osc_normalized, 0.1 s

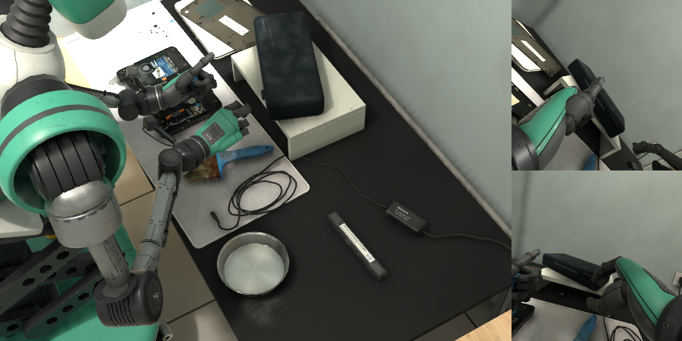R 534 52 146, 57 48 -67, 79 -7 61, 32, tips 15 23 125, 24 70 125, 6 70 125, -10 40 66, -21 39 59. L 555 161 131, 61 -79 4, -79 -61 -1, 0, tips 67 -94 80, 23 -42 60, 5 -41 60, -12 -35 47, -29 -43 56. Camera 126 -988 1412, 24 56 -79, 88 -47 -6

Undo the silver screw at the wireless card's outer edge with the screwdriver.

[0.000, 0.000, 0.000, 0.000, 0.000, 0.000, 0.34, 0.000, 0.000, 0.000, 0.000, 0.000, 0.000, 0.000, 0.000, 0.000, 0.000, 0.000, 0.000, 0.000, 0.000, 0.000, -0.026, -0.017, 0.001, 0.007, -0.004, -0.119, 1.00, 0.000, 0.000, 0.000, 0.000, 0.000, 0.000, 0.000, 0.000, 0.000, 0.000, 0.000, 0.000, 0.000, 0.000, 0.000]
